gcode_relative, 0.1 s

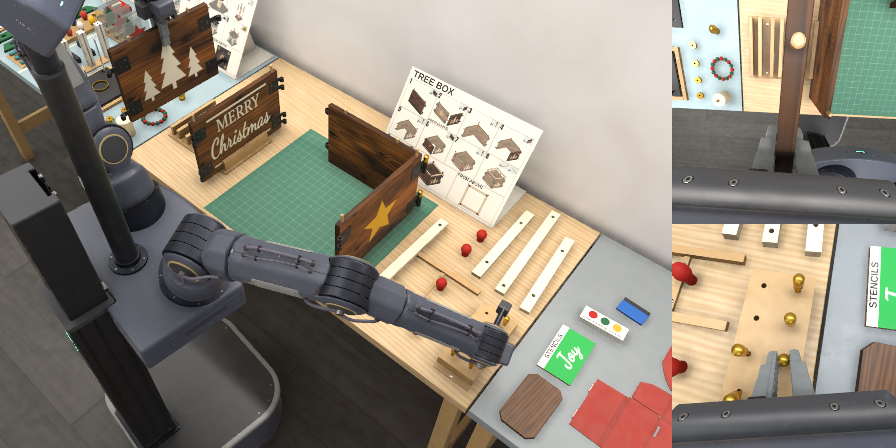R 480 -669 63, 46 19 -87, 39 -92 0, 13. L 344 367 418, 0 0 -100, 10 -100 0, 15. Base. Camera -237 -948 1313, 43 48 -77, 75 -66 1

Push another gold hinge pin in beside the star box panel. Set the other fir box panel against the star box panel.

T1 G91 G1 X0.0 Y0.0 Z0.0 A0.0 B0.0 C0.0 S0.0
T2 G91 G1 X-8.4 Y-22.9 Z9.0 A0.0 B0.0 C-5.1 S0.0
